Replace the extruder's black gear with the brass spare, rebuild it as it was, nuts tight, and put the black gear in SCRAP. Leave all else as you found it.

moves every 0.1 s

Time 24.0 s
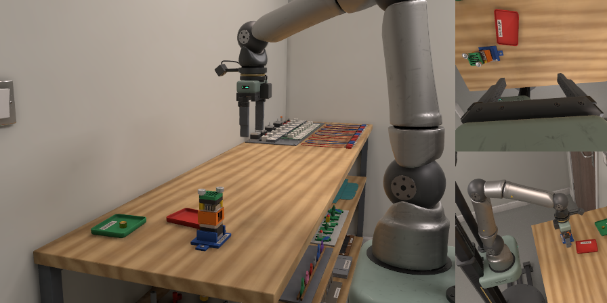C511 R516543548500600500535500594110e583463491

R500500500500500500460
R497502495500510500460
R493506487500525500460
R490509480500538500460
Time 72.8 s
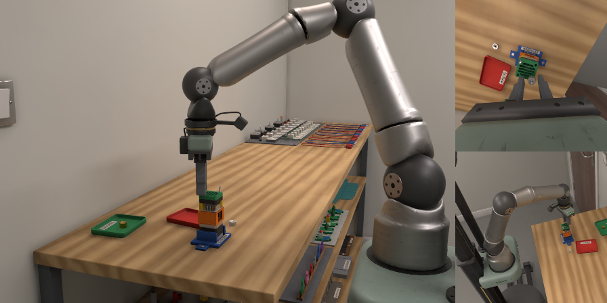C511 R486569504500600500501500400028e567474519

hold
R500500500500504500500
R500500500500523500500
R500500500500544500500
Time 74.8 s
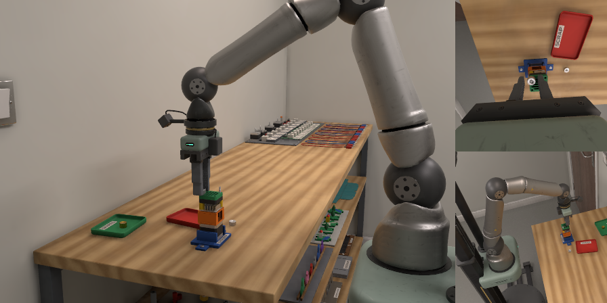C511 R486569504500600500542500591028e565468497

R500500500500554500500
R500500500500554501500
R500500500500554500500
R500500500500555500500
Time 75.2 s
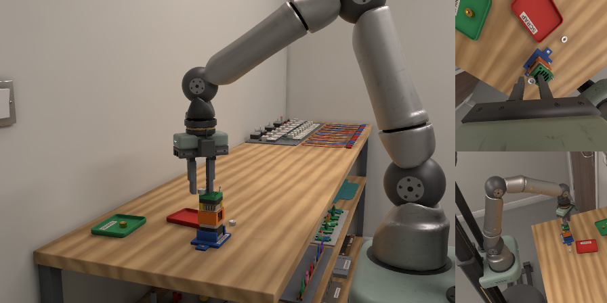C511 R486569504500600500596500530028e565468494

R500500500500555500500
R501500500500554500500
R500500500500554500500
R500500500500555500500
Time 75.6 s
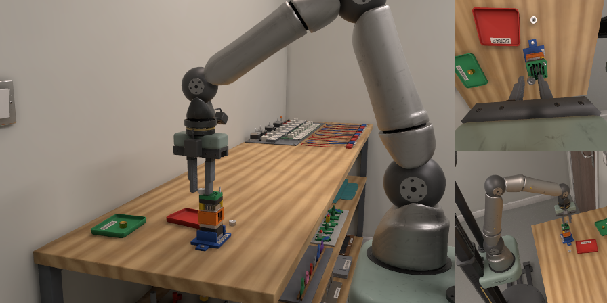C511 R486569504500600500586500449028e564468492

R500500500500555500500
R500500500500554500500
R500500500500554500500
R500500500500551500500e500500499
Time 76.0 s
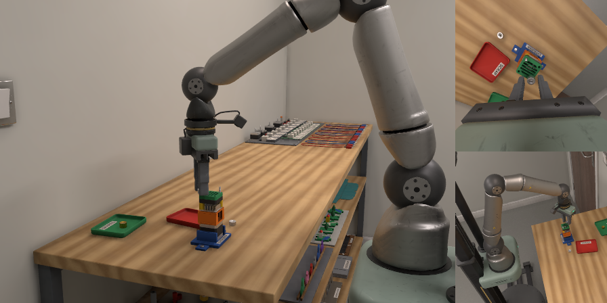C511 R486569504500600500520500402028e564467490

R500500500501531500500
R500500500501510500500
hold
hold
R500500500500500500472
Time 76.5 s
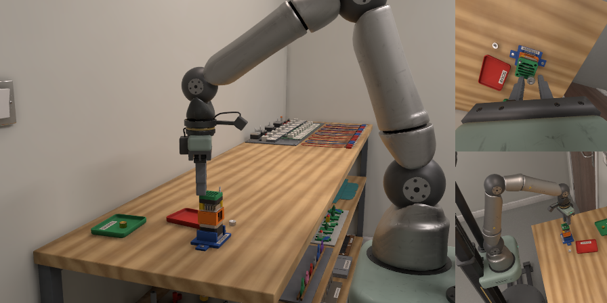C511 R486569504500600501502501400028e564467490

hold
hold
hold
R500500500500496500500
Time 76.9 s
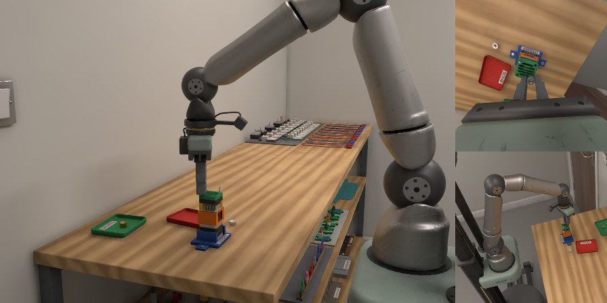C511 R486569504500600501502501400017e564467490

R500500500500477500500
R500499500499456500500
R500499500500447500500
R500499500500446500500
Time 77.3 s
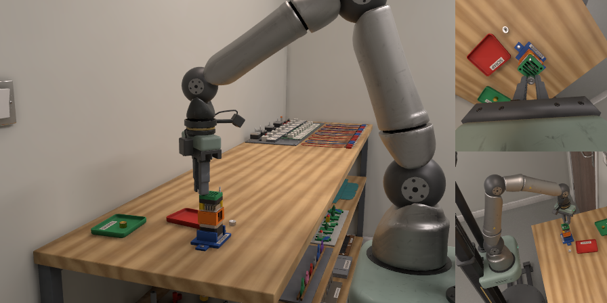C511 R486569504500600500555500416017e564467491

R500499501500446500500
R500499501500445500500
R500499501500445500500
R500499501500446500500
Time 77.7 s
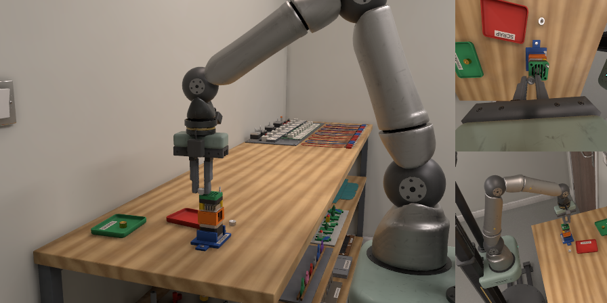C511 R486569504500600500599500485017e565468493

R500499501500446500500
R500499501500445500500
R499500501500445500500e500501509
R499500501500446500500
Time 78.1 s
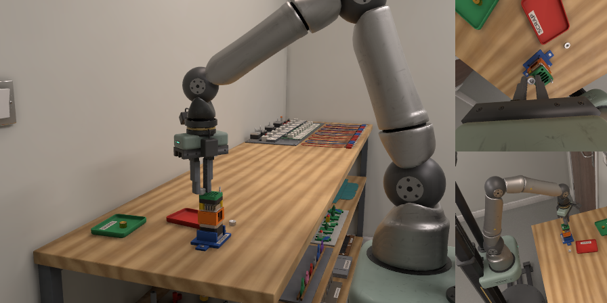C511 R486569504500600500578500563017e565468495

R499500501501446500500
R499500501501445500500
R499500501500445500500
R499500500500446500500
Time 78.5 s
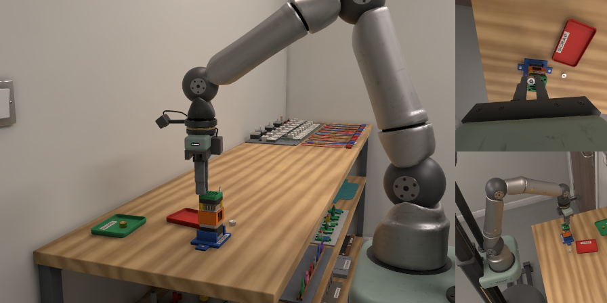C511 R486569504500600500505500600017e566468498

R499500500500446500500
R499500500500446500500
R499500500500445500500
R499500500500445500500e501502511
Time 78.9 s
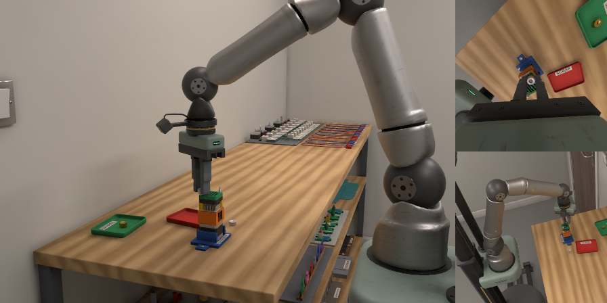C511 R486569504500600500430500571017e566468500

R499500500500445500500
R499500500500445500500
R499500500500446500500
R500500500500446500500
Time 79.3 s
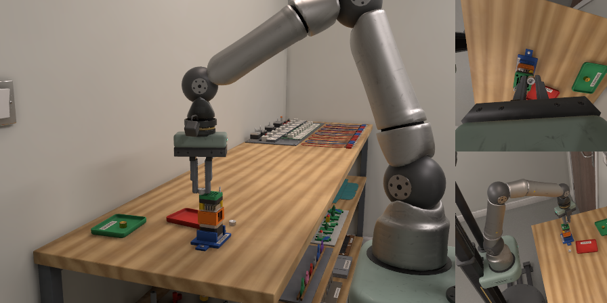C511 R486569504500600500400500495017e566469505

R500500500500445500500
R500500500500445500500e501504517
R500500500500446500500
R500500500500446500500
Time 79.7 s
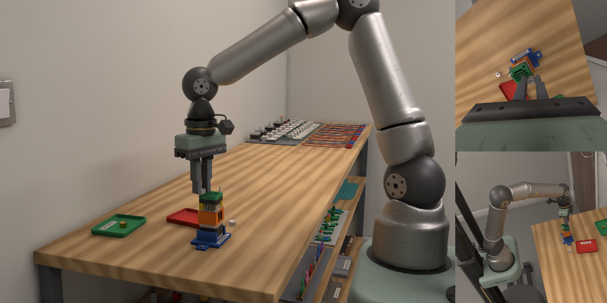C511 R486569504500600501437500422017e567471512

R500500500500446500500
R500500500500449499511e500510525
R500500500500468500500
R500500500499490500500
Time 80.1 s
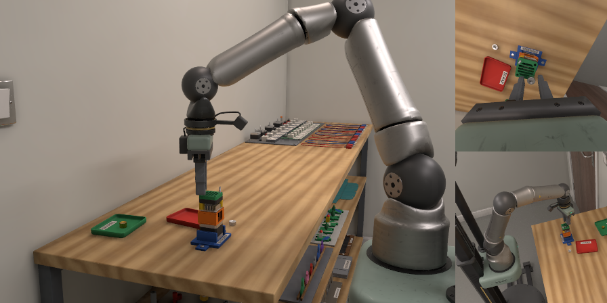C511 R486569504500600501501501400028e567474520

hold
R500501500500504500500
R500500500500523500500
R500500500500544500500
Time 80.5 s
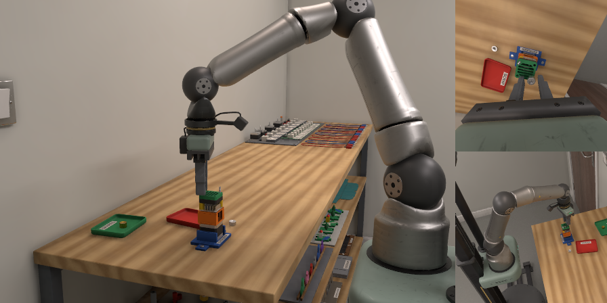C511 R486569504500600500487500401028e567473519

R500500500500553500500
R500500500500555500500
R500500500500555500500
R500500500500554500500
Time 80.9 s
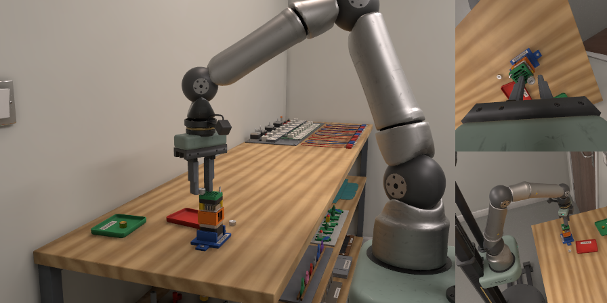C511 R486569504500600500418500443028e567470510

R500500500500554500500
R500500500500554500500
R500499500500554500500
R500500500500554500500
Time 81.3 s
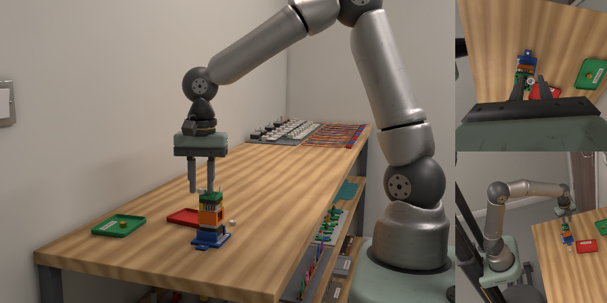C511 R486569504500600500403500522028e566469504

R500500500500555500500
R500500500500555500500
R500500500500554500500
R500500500500554500500
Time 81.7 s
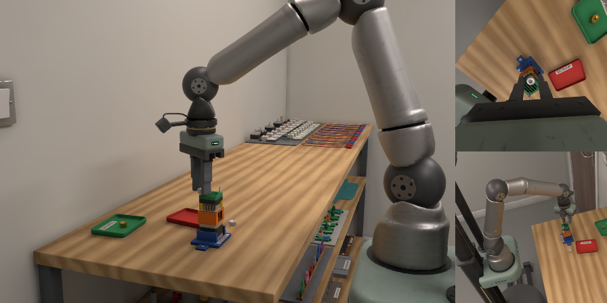C511 R486569504500600500451500587028e566468500

R500500500500554500500
R500500500500555500500
R500500500500555500500e499500498
R500500500500554500500
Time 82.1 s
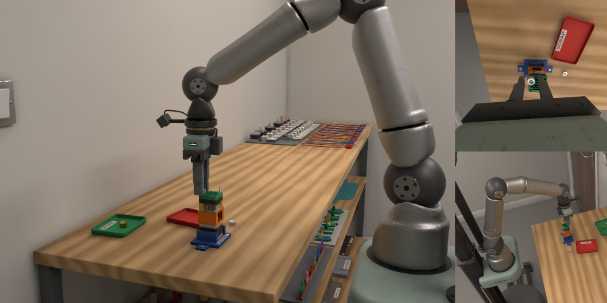C511 R486569504500600500533500595028e565468497

R500500500500554500500
R500500499500554500500
R500500500500555500500
R500500501500555500500
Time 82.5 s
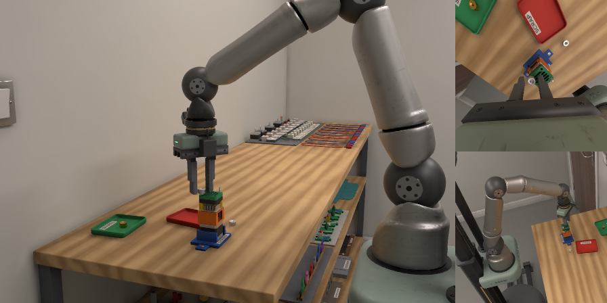C511 R486569504500600500592500539028e565468495

R500500500500554500500
R500500500500554500500
R500500500500555501500
R500500500500555501500
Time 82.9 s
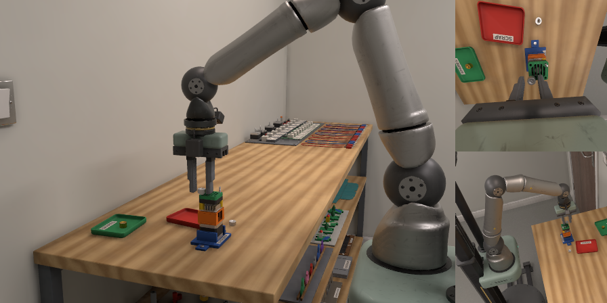C511 R486569504500600500591500458028e565467492

R500500500500554500500
R500500500500554500500
R500500500500554500500
R500500500500551500500
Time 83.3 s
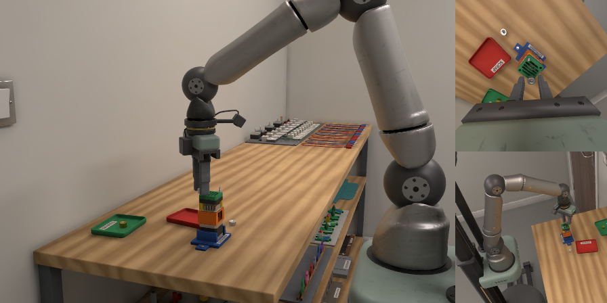C511 R486569504500600500530500405028e564467490

R500500500500531500500
R500500499500510500500
R500500500
hold
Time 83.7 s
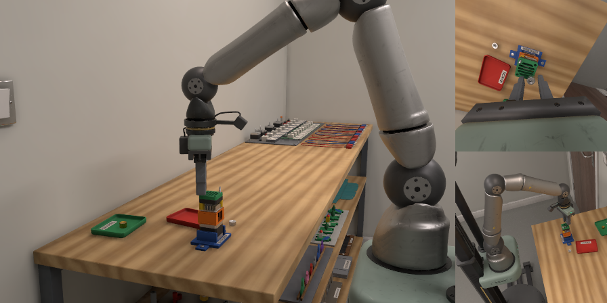C511 R486569504500600500502500400028e564467489

R500500500500500500472
R500500500
hold
hold
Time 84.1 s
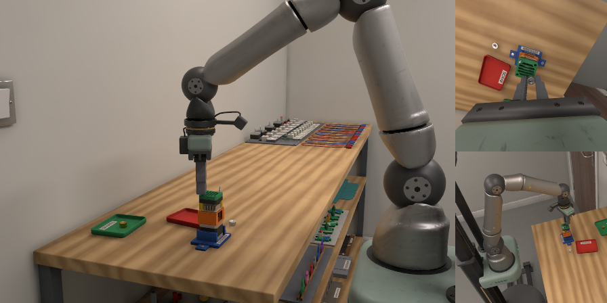C511 R486569504500600500502500400016e564467489

R500500500500496500500
R500500500500477500500
R500499500500456500500
R500499500500447500500
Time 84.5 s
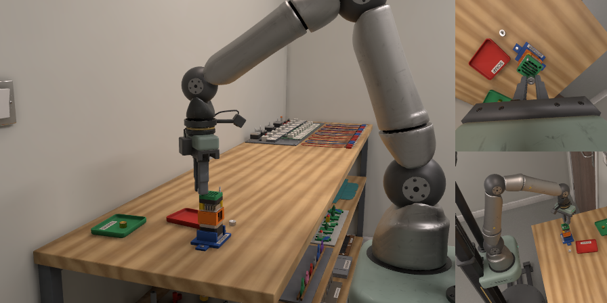C511 R486569504500600500546500411016e564467490

R500499501500446500500e502500508
R500499501500446500500
R500499501500446500500
R500499501500445500500
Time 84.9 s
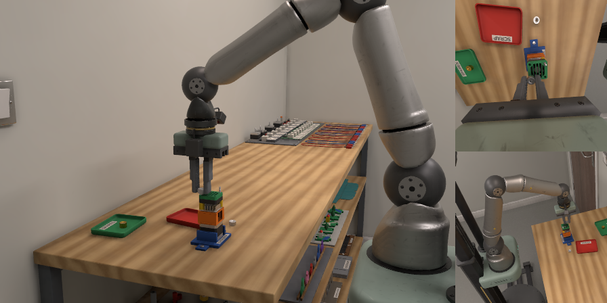C511 R486569504500600500597500474016e565467493

R500499501500445500500
R500499501500446500500
R500499501500446500500
R500499501500445500500
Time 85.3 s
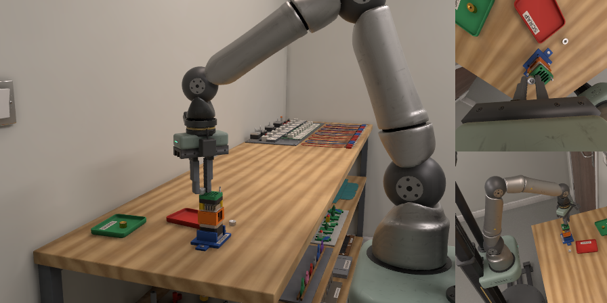C511 R486569504500600500584500555016e565467495

R500500501500445500500
R499500501500446500500
R499500501500446500500
R499500501500446500500
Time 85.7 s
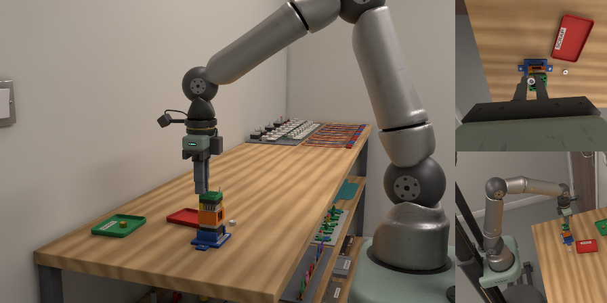C511 R486569504500600500516500599016e565468497

R499500501500446500500e502502509
R499500500500445500500
R499500500500445500500
R499500500500446500500
